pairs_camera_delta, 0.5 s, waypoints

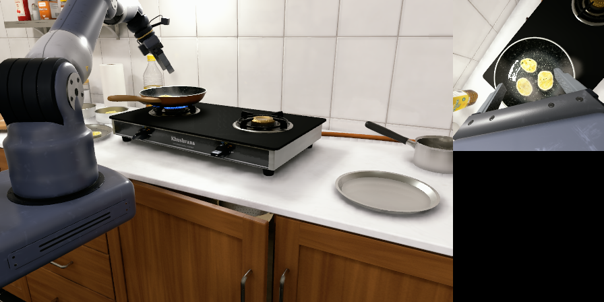R -214 -299 1266, 48 75 45, 35 30 -89, 104. Base. Camera 1242, -1 -95 -33

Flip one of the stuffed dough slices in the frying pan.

position x=+32 y=+30 z=+25 rotation rx=+4.0 ry=+8.3 rz=-10.5 grip=-37 | base forward=+0 left=+0 turn_left=+0.0
